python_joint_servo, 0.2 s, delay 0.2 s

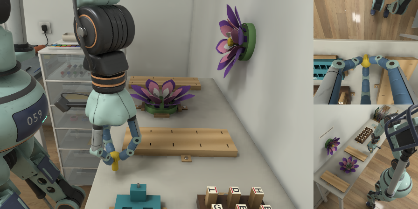R joints 23 29 125 8 19 -99, 350 -154 55, 1 0 -100, 36 93 0, 18, tips 0 -17 146, 15 8 146, -15 9 145. Torso joints 290. Base. Camera 481 -534 365, -10 89 -44, 99 13 3
arm.servo_j([0.394, 0.509, 2.182, 0.143, 0.334, -1.728])
arm.gripper.move(0.018)
arm.move_thumb(0.000, -0.017, 0.146)
arm.move_index(0.015, 0.008, 0.146)
arm.move_middle(-0.015, 0.009, 0.145)
torso.move(0.290)
base.move(0.000, 0.000, 0.000)

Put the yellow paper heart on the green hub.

arm.servo_j([0.372, 0.360, 2.191, 0.096, 0.473, -1.657])
arm.gripper.move(0.004)
arm.move_thumb(0.000, -0.009, 0.143)
arm.move_index(0.006, 0.004, 0.142)
arm.move_middle(-0.006, 0.003, 0.141)
